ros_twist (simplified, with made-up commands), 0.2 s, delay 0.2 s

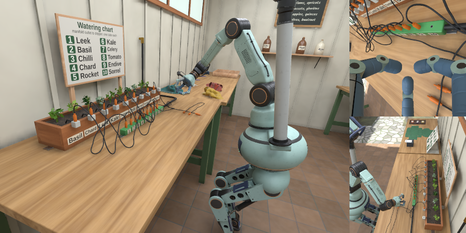R 469 -61 139, 41 69 -59, -30 -51 -80, 21, tips 0 -18 133, 16 9 133, -16 9 133. Base. Camera 59 1074 418, 32 -88 -35, -93 -36 6

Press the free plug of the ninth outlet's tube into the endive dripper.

twist: {linear: {x: -0.152, y: -0.012, z: -0.040}, angular: {x: -0.71, y: 0.95, z: -0.58}}
gripper: {position: 0.021}
thumb: {thumb_x: 0.000, thumb_y: 0.000, thumb_z: 0.000}
index: {index_x: 0.000, index_y: 0.000, index_z: 0.000}
middle: {middle_x: 0.000, middle_y: 0.000, middle_z: 0.000}
cmd_vel: {linear: {x: 0.000, y: 0.000}, angular: {z: 0.00}}
